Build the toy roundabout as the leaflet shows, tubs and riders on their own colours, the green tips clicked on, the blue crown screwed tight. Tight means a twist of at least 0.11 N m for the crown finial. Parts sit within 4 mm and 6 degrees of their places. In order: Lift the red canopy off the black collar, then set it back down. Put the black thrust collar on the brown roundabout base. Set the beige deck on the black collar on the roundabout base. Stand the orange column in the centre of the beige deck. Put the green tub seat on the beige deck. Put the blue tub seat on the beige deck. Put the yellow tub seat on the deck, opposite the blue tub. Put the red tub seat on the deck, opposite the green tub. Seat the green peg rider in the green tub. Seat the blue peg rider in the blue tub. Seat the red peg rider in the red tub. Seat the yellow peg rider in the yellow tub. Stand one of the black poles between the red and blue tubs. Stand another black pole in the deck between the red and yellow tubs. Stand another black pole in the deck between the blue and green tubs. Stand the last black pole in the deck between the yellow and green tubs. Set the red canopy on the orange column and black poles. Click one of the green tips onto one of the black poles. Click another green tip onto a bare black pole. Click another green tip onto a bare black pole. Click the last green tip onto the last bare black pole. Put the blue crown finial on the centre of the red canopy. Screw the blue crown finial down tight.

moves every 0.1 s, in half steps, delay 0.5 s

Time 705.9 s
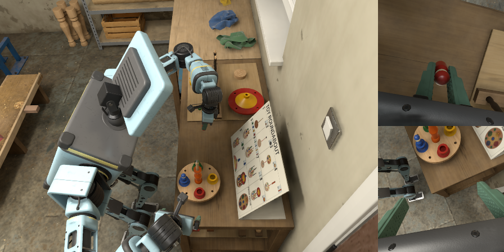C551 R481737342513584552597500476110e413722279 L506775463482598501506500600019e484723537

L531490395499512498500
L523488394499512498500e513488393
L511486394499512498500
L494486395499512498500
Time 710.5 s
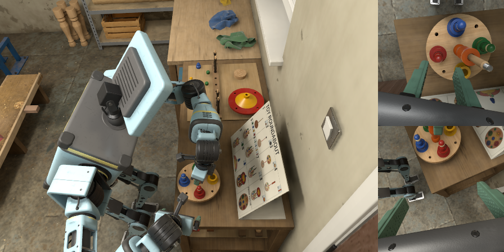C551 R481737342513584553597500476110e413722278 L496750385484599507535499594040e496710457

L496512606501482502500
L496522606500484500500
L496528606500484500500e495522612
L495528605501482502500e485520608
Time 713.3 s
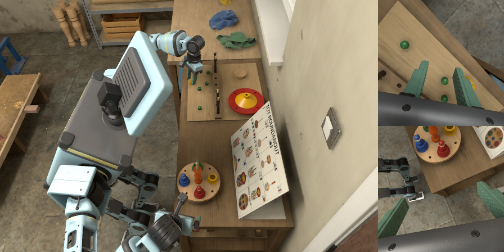C551 R481737342513584553597500476110e413722278 L491765538485598490448500585040e429725568

L499532522
hold
L501502502
hold
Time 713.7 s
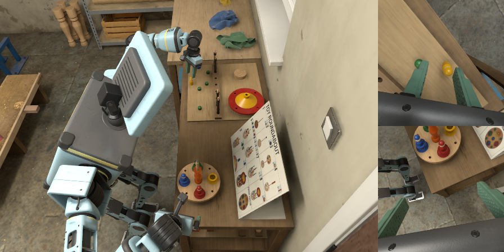C551 R481737342513584553597500476110e413722279 L490773558485598489440500580040e421727569

hold
L502518499
L501538502
L501548502
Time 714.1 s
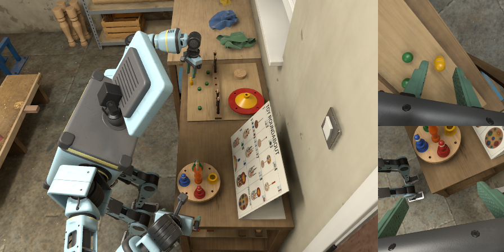C551 R481737342513584553597500476110e413722279 L490779563486598490440500580040e420727569

L500548500
L500536500
L500524500
L500512500
hold
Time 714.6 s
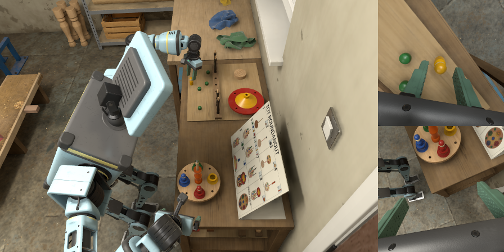C551 R481737342513584553597500476110e413722279 L490784563486598490440500580040e420727569

hold
L500500500500498500460
hold
hold
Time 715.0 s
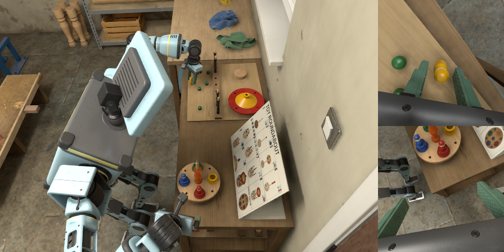C551 R481737342513584553597500476110e413722278 L490791563486598490440500580040e421727569

hold
hold
hold
hold
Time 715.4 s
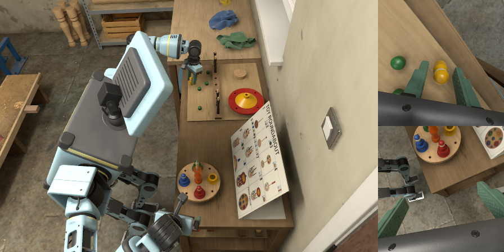C551 R481737342513584553597500476110e413722278 L490791563486598490440500580040e421727569

hold
L501482497
L501462487
L506456461
L510460433
L513468412500498500500
L512476403498496501500
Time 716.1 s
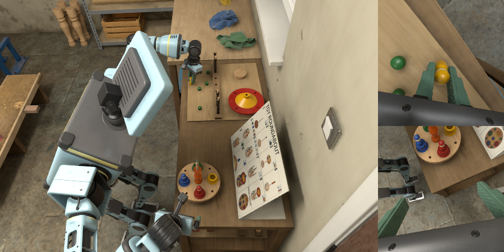C551 R481737342513584553597500476110e413722278 L490791563486598490439500580020e421727569

L514482397498494501500
L512488395500494500500
L514490394500496500500
L514490394498496501500
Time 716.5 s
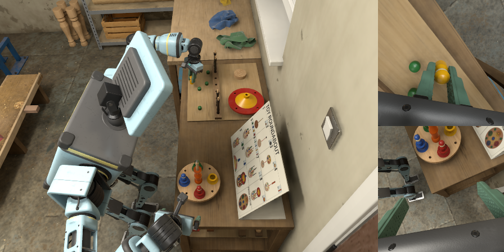C551 R481737342513584553597500476110e413722278 L491784557486599490439500579019e422726569

L515490396498494501500
L514490397500494500500
L514490397500494500500
Re502500499 L514490394499494498500e580484469
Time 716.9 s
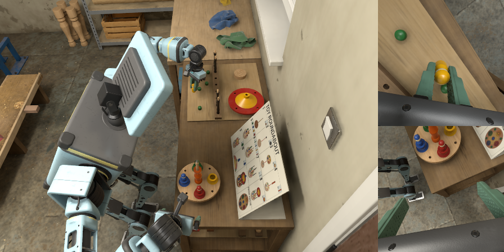C551 R481737342513584552597500476110e413722278 L494779535487599489437500577019e430726568

L514490394497494499500e581476464
Re500500500 L515488396500494500500
L514490397500496500500
L515490396499496498500
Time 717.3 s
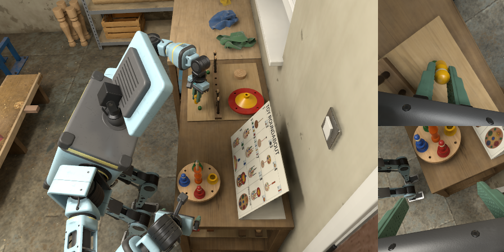C551 R481737342513584552597500476110e413722278 L497776509487598489433500575019e445726565

L514492397498494501500
L515490396498494501500
L515490396500494500500
L514490394499496498500
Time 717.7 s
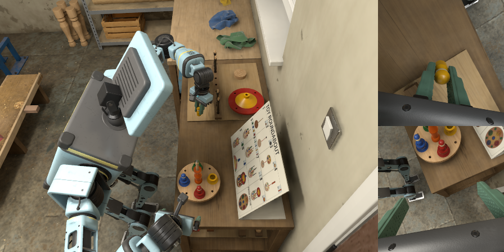C551 R481737342513584552597501475110e414722279 L500774486487599488430500571019e463722556

L514490394499496498500e558486412
Re498498501 L515490396500494500500e551482412
L514488397500494500500e543486407
L514490394497494499500e536488407
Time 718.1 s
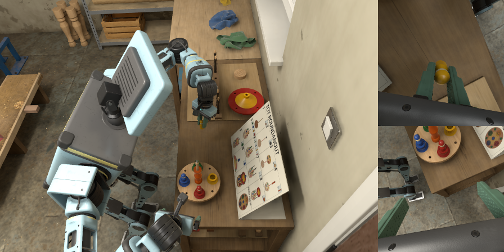C551 R481737342513584552597500476110e413722279 L503772463488598488427500569019e480720541

L514494394497494499500
L515496396
L513504400500496500500
L512514410
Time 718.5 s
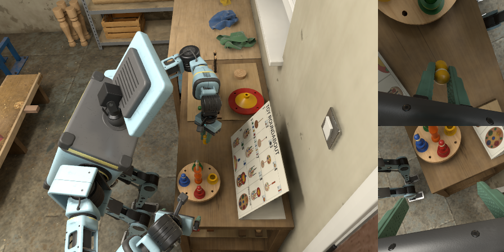C551 R481737342513584552597500476110e413722279 L506770439488599488425499566019e494718521

L509524435499498498500e505504436
L507528462e502510466
L505518485e501512487
Le501506497
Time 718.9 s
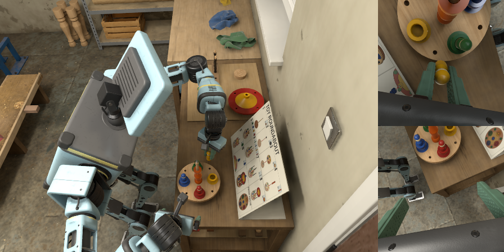C551 R481737342513584552597500476110e413721279 L509768416489598486422500563019e500716500

hold
hold
hold
hold
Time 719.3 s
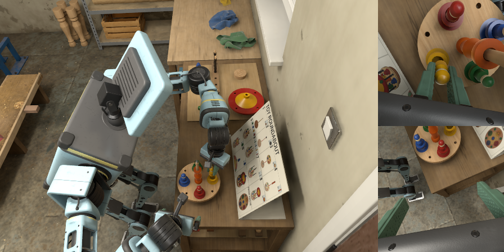C551 R481737342513584552597500476110e413722278 L511772401489598486421500561019e502718485

hold
L498500501
hold
hold
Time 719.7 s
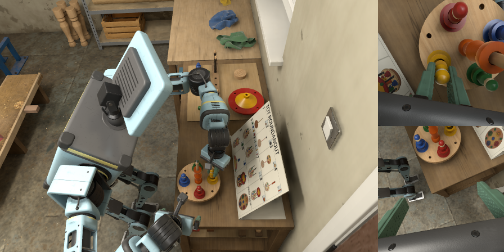C551 R481737342513584553597500476110e413722279 L511773400489598486421500561019e502719484

hold
L503508501
L504514500
L504514500
L502512499
L500512500
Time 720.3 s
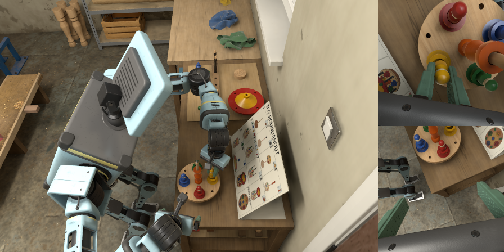C551 R481737342513584553597500476110e413722278 L511773400489598486421500561019e502719485

L500512500
L500514500
L500516500
L498510501502500499500
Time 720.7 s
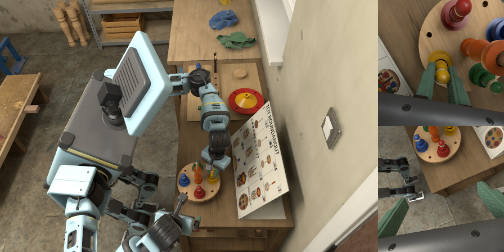C551 R481737342513584553597500476110e413722279 L511776401489598486421500561019e502720484

hold
L500500500
hold
L500502500500500500521
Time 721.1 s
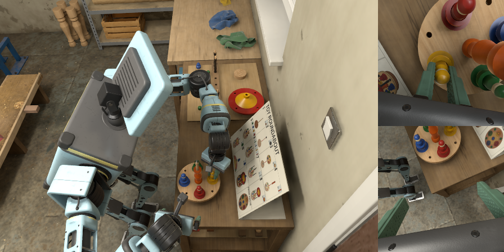C551 R481737342513584553597500476110e413722278 L511779400489598486421500561019e502722484

hold
hold
hold
L500496500
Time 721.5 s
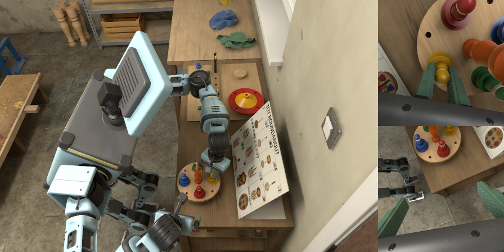C551 R481737342513584553597500476110e413722278 L511779401490599487421500561019e502722484

L500480500
L500462500e498474501
L500452500
L502448503500500500496
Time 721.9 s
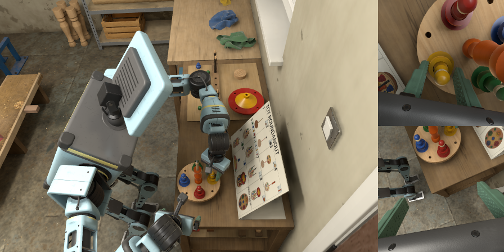C551 R481737342513584553597500476110e413722279 L511780401490599487421500561040e502722484

L503448520
L505452542500496500500
L510460572498490501500e494478570
L512468594498486501500e486482591
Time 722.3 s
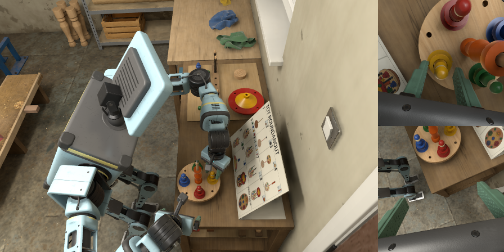C551 R481737342513584553597500476110e413722279 L511776401490599487421500561040e502720484

L513478603498484501500e482494596
L513484603501484502500e475498596
L513486603501484502500e470500592
L511490604499484503500e465504591
